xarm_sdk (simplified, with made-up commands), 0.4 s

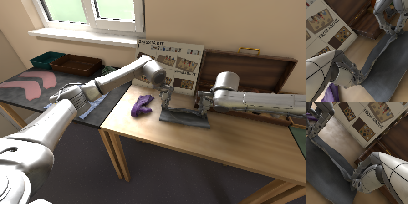R 683 -74 42, -18 -4 -98, 95 25 -18, 0, tips 18 47 132, 26 60 135, 6 58 133, -11 47 60. L 678 127 44, -18 5 -98, -93 31 18, 0, tips 18 -48 134, 27 -54 136, 5 -48 134, -11 -47 60. Base. Head 17 41. Camera 137 25 552, 71 22 -66, 29 -96 0
right.set_servo_cartesian([682.5, -74.4, 41.7, -169.4, -0.2, 104.5])
right.set_gripper_position(0)
right.move_thumb(18.2, 47.2, 131.9)
right.move_index(25.6, 59.8, 134.6)
right.move_middle(6.4, 57.7, 133.3)
right.move_ring(-10.7, 46.7, 60.4)
left.set_servo_cartesian([677.9, 127.3, 43.8, 169.5, -0.4, -108.1])
left.set_gripper_position(0)
left.move_thumb(18.2, -48.3, 134.2)
left.move_index(26.9, -54.1, 135.8)
left.move_middle(5.0, -47.9, 133.9)
left.move_ring(-10.9, -46.8, 60.4)
base.move(0.0, 0.0, 0.0)
head.move(17.1, 41.3)

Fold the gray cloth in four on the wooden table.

right.set_servo_cartesian([692.0, -73.7, 30.2, -169.0, -0.2, 104.1])
right.move_thumb(19.1, 58.6, 127.3)
right.move_index(23.7, 52.2, 131.4)
right.move_middle(6.0, 53.7, 131.2)
right.move_ring(-10.6, 46.1, 60.4)
left.set_servo_cartesian([689.5, 129.3, 29.6, 168.4, -0.2, -107.3])
left.set_gripper_position(3)
left.move_thumb(20.1, -67.1, 125.8)
left.move_index(22.1, -41.3, 130.4)
left.move_middle(5.3, -41.9, 130.5)
left.move_ring(-10.8, -46.3, 60.3)
base.move(0.1, -0.2, 0.0)
